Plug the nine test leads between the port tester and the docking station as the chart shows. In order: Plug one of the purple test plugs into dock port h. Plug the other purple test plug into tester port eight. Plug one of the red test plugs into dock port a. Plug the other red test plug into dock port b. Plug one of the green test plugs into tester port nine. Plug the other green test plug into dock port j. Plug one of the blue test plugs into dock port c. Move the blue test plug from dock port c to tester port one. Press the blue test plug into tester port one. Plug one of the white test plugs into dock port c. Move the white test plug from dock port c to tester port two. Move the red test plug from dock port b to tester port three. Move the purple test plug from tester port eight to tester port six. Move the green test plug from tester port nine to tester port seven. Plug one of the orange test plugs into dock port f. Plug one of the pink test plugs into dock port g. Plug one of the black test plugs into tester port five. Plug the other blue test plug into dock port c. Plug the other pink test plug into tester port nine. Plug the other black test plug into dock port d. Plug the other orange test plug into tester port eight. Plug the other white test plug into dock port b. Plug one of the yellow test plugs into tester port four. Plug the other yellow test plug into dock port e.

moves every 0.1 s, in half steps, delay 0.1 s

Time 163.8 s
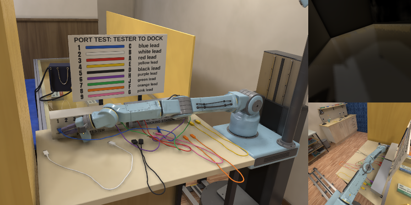C522 R407638497407531481531595505009e532620533

R494502517
R493502522
R491502522
R491504522502502499500
R491506522
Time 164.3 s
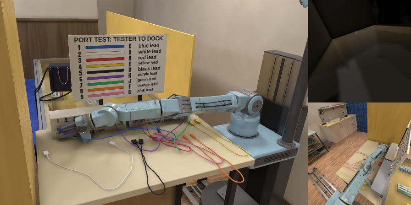C522 R407638497407532480531595506009e531620535

hold
R495504515
R498504507
R498504507
hold
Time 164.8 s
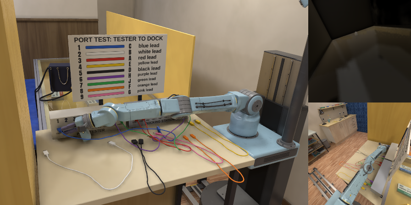C522 R407638498407532481531595506009e532620534

hold
R497504510500502500517
hold
hold
hold
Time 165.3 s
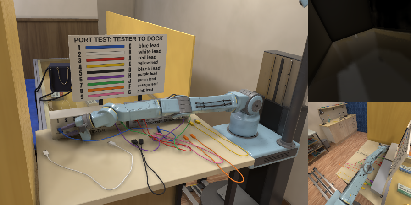C522 R407638499407532481531595506026e532620534

R502498499
R501496497
R504496499500502500500
R507498502502504499500
R513498499501508502500
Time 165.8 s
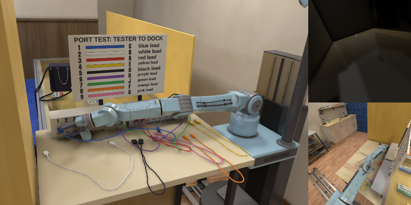C522 R408638499407532483531595506026e534617531

R515500501500512504500
R511498502499514509500
R506488500499512513500
R502484495500508517500
R502480493499504520500
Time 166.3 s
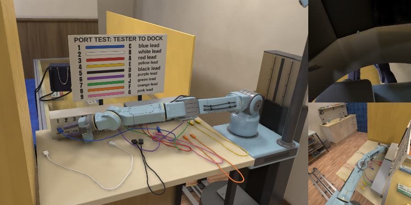C522 R410636499403522493522597502026e539618520

R502482493499502515500
R500492496
R501498497499500503500
R500500500
hold
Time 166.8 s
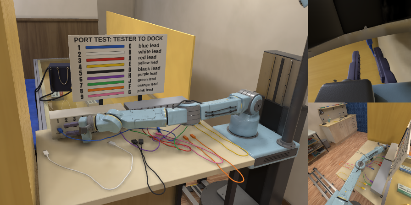C522 R410633498401515493515599501026e540620518

R499496503501498504500
R501490504499492509500
R505486502499488513500
R505490496498486511500e499460509
R496498491500486504500e489484521
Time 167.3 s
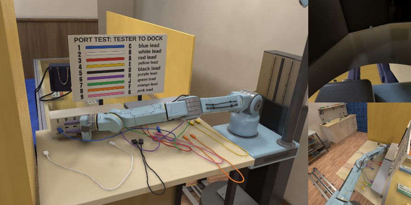C522 R411631498401507486507600501026e540613519

R486502492500488500500e478496538
R483498494500488500500e471502547
R485498493501486502500e473512542
R485500495500488500500
R487502501500492500500
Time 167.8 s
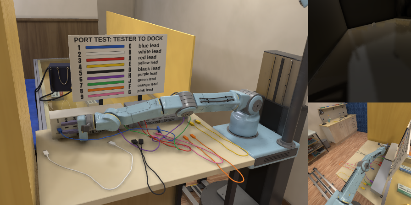C522 R407631495404507474507600502026e534615530

R490502508
R493502511
R493502515
R492504518
R491506521
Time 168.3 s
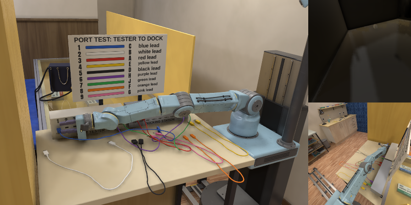C522 R406631496404506472506600501026e533616533

R491506521
hold
R497504510502504499500
R503504501502506499500
R510506492502508499500
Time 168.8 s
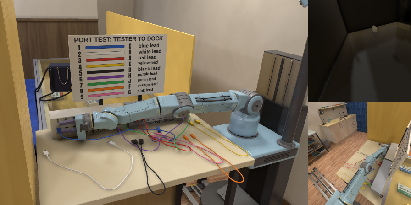C522 R406631497404507473507600501026e533617533

R519508488502512499500
R524504495502516499500
R523498500501516502500
R519496504501514502500
R511498502500508500500
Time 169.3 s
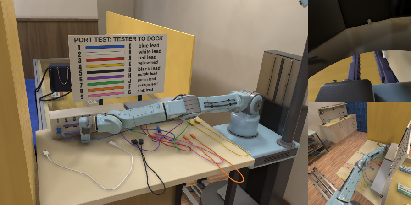C522 R411632496401507485507600502026e540615519

hold
hold
hold
hold
R487504499500492500500
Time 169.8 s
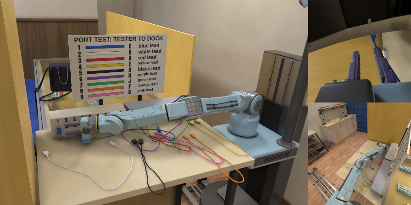C522 R411632496401507486507600501026e541614518

R475506497500484500500
R473506502500482500500
R480498499500484500500
R487494505500490500500
R491496510
